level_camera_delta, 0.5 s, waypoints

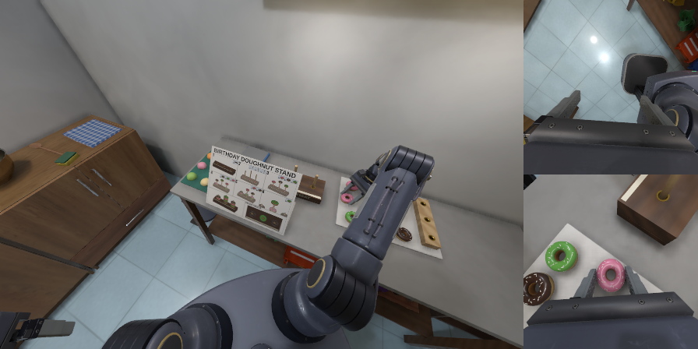R 411 702 465, -47 86 -17, -34 0 94, 51. L -432 444 -20, 0 100 0, 96 0 26, 110. Base. Camera 1531, 0 75 66, 100 0 0

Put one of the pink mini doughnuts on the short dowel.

R500490500 L500500500 B500500500
